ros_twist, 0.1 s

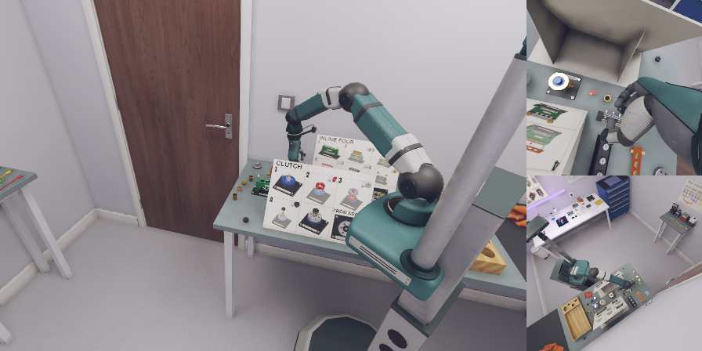R 610 -125 170, -4 -56 -83, -29 80 -53, 16, tips 17 25 106, 17 69 107, 6 44 74. Base. Camera -144 776 859, 62 -55 -55, -63 -77 6

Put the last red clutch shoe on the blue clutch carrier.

twist: {linear: {x: -0.038, y: 0.013, z: -0.055}, angular: {x: 0.18, y: 0.34, z: 0.60}}
gripper: {position: 0.016}
thumb: {thumb_x: 0.000, thumb_y: 0.000, thumb_z: 0.000}
index: {index_x: 0.000, index_y: 0.000, index_z: 0.000}
middle: {middle_x: 0.000, middle_y: 0.000, middle_z: 0.000}
cmd_vel: {linear: {x: 0.000, y: 0.000}, angular: {z: 0.00}}
